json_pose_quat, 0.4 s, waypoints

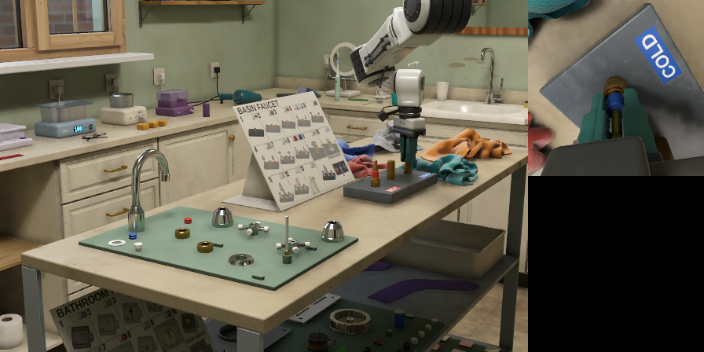R 430 -617 80, -1 -1 -100, -69 73 0, 17. Base. Camera 234 1588 529, 27 -94 -23, -96 -28 0
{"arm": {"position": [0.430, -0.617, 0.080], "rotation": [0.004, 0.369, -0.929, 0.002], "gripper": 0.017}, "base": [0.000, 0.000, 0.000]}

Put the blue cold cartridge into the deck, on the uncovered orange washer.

{"arm": {"position": [0.430, -0.617, 0.075], "gripper": 0.009}}
